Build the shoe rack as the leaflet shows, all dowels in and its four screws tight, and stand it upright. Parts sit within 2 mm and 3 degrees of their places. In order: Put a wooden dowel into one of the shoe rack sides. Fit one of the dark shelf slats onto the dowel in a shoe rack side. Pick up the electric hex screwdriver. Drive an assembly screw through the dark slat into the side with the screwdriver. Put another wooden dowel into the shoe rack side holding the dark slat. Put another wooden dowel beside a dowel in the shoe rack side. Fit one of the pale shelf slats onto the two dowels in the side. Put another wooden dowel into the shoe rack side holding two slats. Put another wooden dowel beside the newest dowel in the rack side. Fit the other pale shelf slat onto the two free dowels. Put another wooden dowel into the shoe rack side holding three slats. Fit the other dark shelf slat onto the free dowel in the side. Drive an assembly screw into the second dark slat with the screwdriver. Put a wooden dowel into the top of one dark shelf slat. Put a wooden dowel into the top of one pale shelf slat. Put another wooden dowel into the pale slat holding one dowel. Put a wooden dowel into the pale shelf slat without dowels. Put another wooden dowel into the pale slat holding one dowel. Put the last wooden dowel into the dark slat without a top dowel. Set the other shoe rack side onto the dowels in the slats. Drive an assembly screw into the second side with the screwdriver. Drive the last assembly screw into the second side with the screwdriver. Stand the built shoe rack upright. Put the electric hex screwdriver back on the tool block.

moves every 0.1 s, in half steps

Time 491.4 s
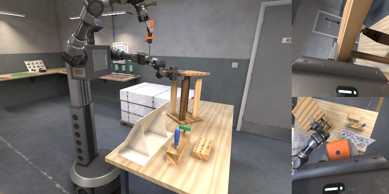C517 R510478528543590499497500400042e421440522 L581552590591503541499600494017e493525623

L489514494509498496500
L492506497507500495500
L495500498505500496500
hold
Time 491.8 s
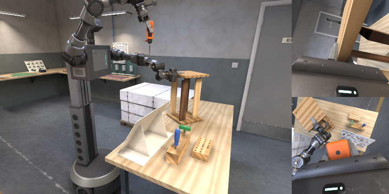C517 R510477528543590499497500400042e421440522 L580554589591501542499600499017e491527620

L496496502
L496496502503500497500
hold
hold
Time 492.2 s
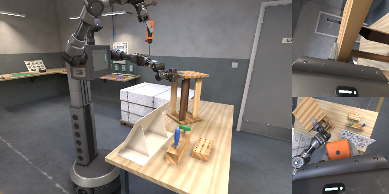C517 R510477528543590499497500400042e421440522 L580555589591501542499600500017e491527620

L496500502502500495500
L496508502
L494512502
L496510502
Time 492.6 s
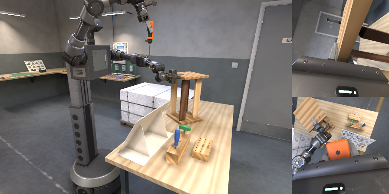C517 R510477528543590499497500400042e421440522 L580557589591500542500600500017e491529620

L496508502
L496508502
L496506502
L496504502
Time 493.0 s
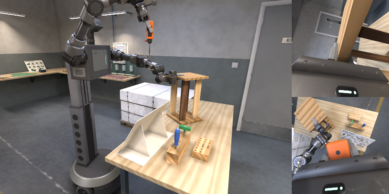C517 R510477528544590499497500400042e421440522 L580559589591499542500600500017e490530619

hold
hold
hold
L496498502
L496496502500500500523
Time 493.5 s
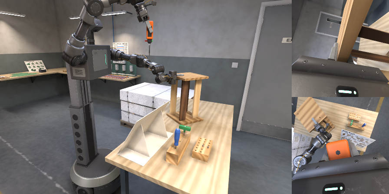C517 R509477528544590499497500400042e421440522 L580559589591499542501600501017e490530619

hold
hold
hold
hold
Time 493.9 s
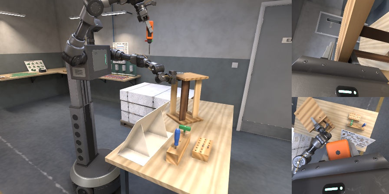C517 R509477528544590499497500400042e421440522 L580558589591499542501600501040e490530620

L494500496
L484500492
L465500484
L448500478
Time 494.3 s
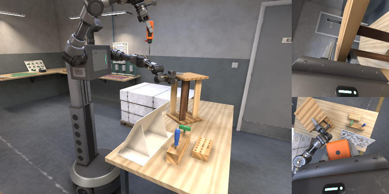C517 R510477528543590499497500400042e421440522 L577559588591499542500600501040e490530619

L429500469
L419500462498500501500e490538497
L423510449491508504500e492544501
L434520440483518507500e494538507
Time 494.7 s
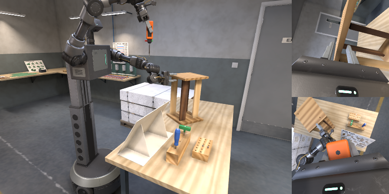C517 R509477528544590499497500400042e421440522 L564559581591501541500600500040e489537620

L452526435475528508500
L467526436470534512500
L473520433469538515500
L472510432470540517500
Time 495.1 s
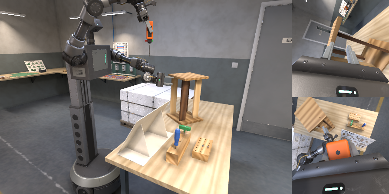C517 R509477528544590499497500400042e421440521 L554565567597514517489598481040e490539623

L465500430473542518500
L459490432475544519500
L452480435480546519500
L443472439482548520500
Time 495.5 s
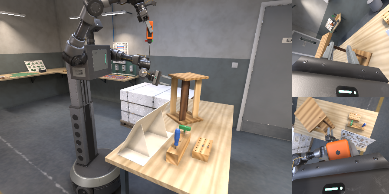C517 R509477528544590499497500400042e421440521 L546563553595526485470591471040e495530629

L432464446488548522500
L425458453492548523500
L415450461496548523500
L405448470501548523500
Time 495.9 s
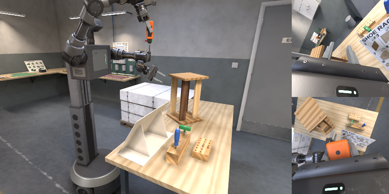C517 R509477528544590499497500400042e421440521 L532556543580538454448583479040e499520637

L398446483507548523500
L389448494512548525500
L387450510519544525500
L385454519522542523500e495410519
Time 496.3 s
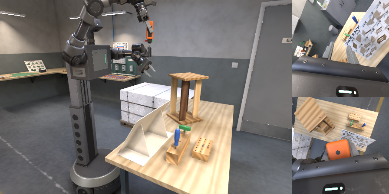C517 R510477528544590499497500400042e421440521 L511546542555553436433574504040e500511642

L382460533527540524500e487380527
L383468546531536524500e478374526
L384472559535534522500e472388522
L388478565537532522500e467398520
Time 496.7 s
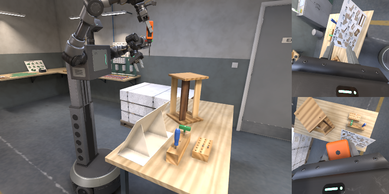C517 R509477528544590499497500400042e421440522 L490540549532570436427561531040e496488646

L391486573541528520500e465406514
L394490578542526517500e464418506
L397496586545522516500e458418502
L400502589547520513500e455426497
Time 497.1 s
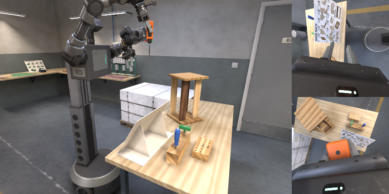C517 R510477528544590499497500400042e421440521 L467538566510590457430537561040e489471649

L402506588546518511500e457440485
L409508583545516510500
L422508573542512507500
L436510559535508505500
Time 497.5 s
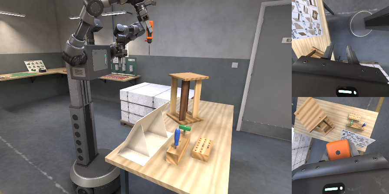C517 R509477528544590499497500400042e421440522 L449539582502599485436513575040e481461645

L450508542525506503500e470472474
L463506530520504502500e467468483
L475502519513502501500e474474489
L485502511e488490492
